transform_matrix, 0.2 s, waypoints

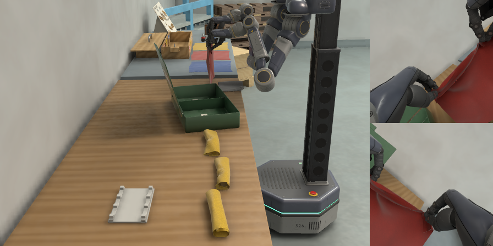R 481 -100 1092, 49 9 -87, 85 16 50, 0, tips 16 42 124, 23 47 125, 7 51 126, -10 43 56, -22 42 51. L 480 98 1064, 49 -10 -87, -85 17 -49, 0, tips 19 -44 123, 26 -55 126, 8 -50 123, -10 -43 56, -22 -42 51. Base. Camera 478 2236 1542, 6 -92 -38, -100 -5 -4
right matrix: -0.184 0.852 0.491 0.481 0.983 0.162 0.088 -0.100 -0.005 0.499 -0.867 1.092; gripper: 0.000; thumb: 0.016 0.042 0.124; index: 0.023 0.047 0.125; middle: 0.007 0.051 0.126; ring: -0.010 0.043 0.056; little: -0.022 0.042 0.051
left matrix: -0.194 -0.852 0.485 0.480 -0.981 0.169 -0.096 0.098 0.000 -0.495 -0.869 1.064; gripper: 0.000; thumb: 0.019 -0.044 0.123; index: 0.026 -0.055 0.126; middle: 0.008 -0.050 0.123; ring: -0.010 -0.043 0.056; little: -0.022 -0.042 0.051
base: 0.000 0.000 0.000

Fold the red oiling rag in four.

right thumb: 0.020 0.074 0.107; index: 0.018 0.032 0.117; middle: 0.004 0.034 0.115; ring: -0.010 0.043 0.055
left thumb: 0.019 -0.072 0.108; index: 0.020 -0.037 0.118; middle: 0.005 -0.039 0.116; ring: -0.011 -0.042 0.056; little: -0.021 -0.041 0.052
